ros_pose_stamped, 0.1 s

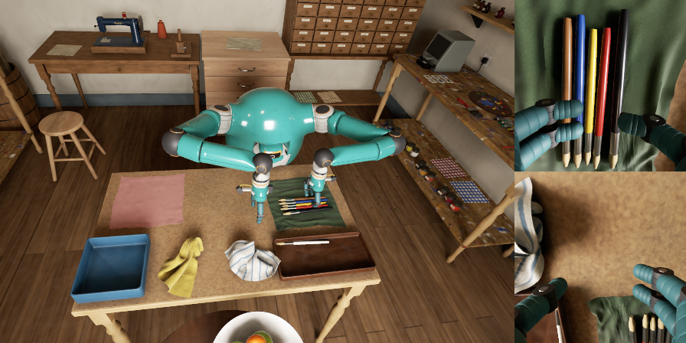R 477 -105 98, 6 0 -100, -100 1 -6, 68, tips 0 -43 145, 12 42 147, -12 42 147. L 395 135 52, 0 -1 -100, 100 6 0, 31, tips 0 25 130, 12 -23 131, -12 -23 131. Base. Camera 1189 -264 1000, -71 14 -69, 13 99 7
right_pose: {position: {x: 0.4771, y: -0.1049, z: 0.0978}, orientation: {x: -0.705, y: 0.709, z: -0.022, w: 0.021}}
right_gripper: {position: 0.0676}
right_thumb: {thumb_x: 0.0000, thumb_y: -0.0430, thumb_z: 0.1454}
right_index: {index_x: 0.0115, index_y: 0.0417, index_z: 0.1468}
right_middle: {middle_x: -0.0115, middle_y: 0.0417, middle_z: 0.1466}
left_pose: {position: {x: 0.3953, y: 0.1351, z: 0.0517}, orientation: {x: 0.687, y: 0.726, z: -0.005, w: 0.004}}
left_gripper: {position: 0.0308}
left_thumb: {thumb_x: 0.0000, thumb_y: 0.0245, thumb_z: 0.1297}
left_index: {index_x: 0.0115, index_y: -0.0234, index_z: 0.1307}
left_middle: {middle_x: -0.0115, middle_y: -0.0233, middle_z: 0.1312}
base: {forward: 0.0000, left: 0.0000, turn_left: 0.000}

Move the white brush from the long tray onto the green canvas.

right_pose: {position: {x: 0.4773, y: -0.1049, z: 0.0985}, orientation: {x: -0.705, y: 0.709, z: -0.022, w: 0.022}}
right_gripper: {position: 0.0684}
right_thumb: {thumb_x: 0.0000, thumb_y: -0.0435, thumb_z: 0.1454}
right_index: {index_x: 0.0115, index_y: 0.0421, index_z: 0.1468}
right_middle: {middle_x: -0.0115, middle_y: 0.0420, middle_z: 0.1466}
left_pose: {position: {x: 0.4263, y: 0.1470, z: 0.0617}, orientation: {x: 0.690, y: 0.723, z: -0.005, w: 0.005}}
left_gripper: {position: 0.0395}
left_thumb: {thumb_x: 0.0000, thumb_y: 0.0305, thumb_z: 0.1297}
left_index: {index_x: 0.0115, index_y: -0.0294, index_z: 0.1307}
left_middle: {middle_x: -0.0115, middle_y: -0.0293, middle_z: 0.1302}
